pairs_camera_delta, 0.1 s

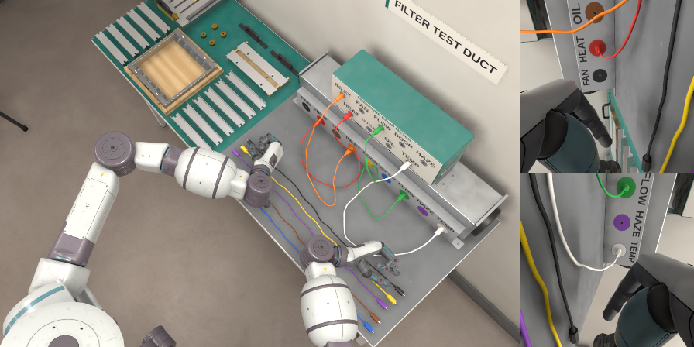R 390 309 1369, 68 72 12, 70 -69 15, 9, tips 22 37 153, 23 80 155, 9 54 93. L -7 -104 1591, -45 -44 78, -78 62 -10, 10, tips 21 -37 153, 23 -80 155, 9 -55 93. Base. Camera 1479, -12 -40 -91

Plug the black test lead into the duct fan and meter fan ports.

R: position x=+4 y=+7 z=+5 rotation rx=+1.7 ry=+1.2 rz=+2.2 thumb thumb_x=+0 thumb_y=+0 thumb_z=+0 index index_x=+0 index_y=+0 index_z=+0 middle middle_x=+0 middle_y=+0 middle_z=-1 | L: position x=-1 y=+2 z=+16 rotation rx=-0.3 ry=-0.5 rz=-2.4 grip=+1 thumb thumb_x=+0 thumb_y=+0 thumb_z=+0 index index_x=+0 index_y=+0 index_z=+0 middle middle_x=+0 middle_y=+0 middle_z=-1 | base forward=+0 left=+0 turn_left=+0.0
